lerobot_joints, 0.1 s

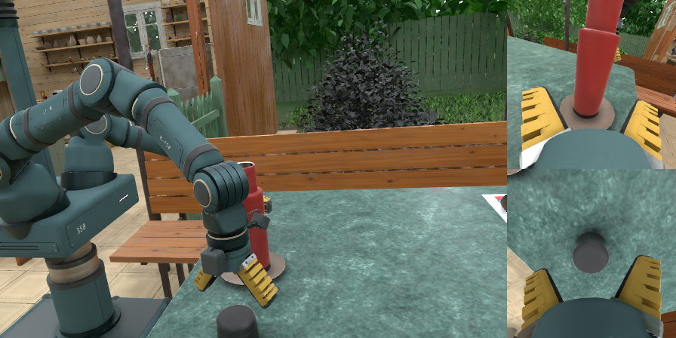R joints -7 65 -53 67 33 57 73, 654 -375 102, 0 0 -100, 95 -32 0, 87. L joints 53 100 67 101 -27 13 90, 591 -40 113, 37 -93 -5, -93 -37 0, 87. Torso joints 99. Camera 848 -947 496, -23 93 -28, 97 21 -10
{"right_j1.pos": -7.0, "right_j2.pos": 65.0, "right_j3.pos": -52.7, "right_j4.pos": 66.7, "right_j5.pos": 32.7, "right_j6.pos": 57.2, "right_j7.pos": 72.5, "right_grip.pos": 100, "left_j1.pos": 52.7, "left_j2.pos": 100.3, "left_j3.pos": 67.5, "left_j4.pos": 101.3, "left_j5.pos": -27.3, "left_j6.pos": 12.6, "left_j7.pos": 89.6, "left_grip.pos": 100, "t1.pos": 99.0}

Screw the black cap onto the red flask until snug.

{"right_j1.pos": -6.2, "right_j2.pos": 66.0, "right_j3.pos": -52.0, "right_j4.pos": 66.9, "right_j5.pos": 33.2, "right_j6.pos": 55.7, "right_j7.pos": 72.1, "right_grip.pos": 100, "left_j1.pos": 49.5, "left_j2.pos": 101.5, "left_j3.pos": 67.6, "left_j4.pos": 99.0, "left_j5.pos": -27.0, "left_j6.pos": 11.6, "left_j7.pos": 89.3, "left_grip.pos": 100, "t1.pos": 99.0}
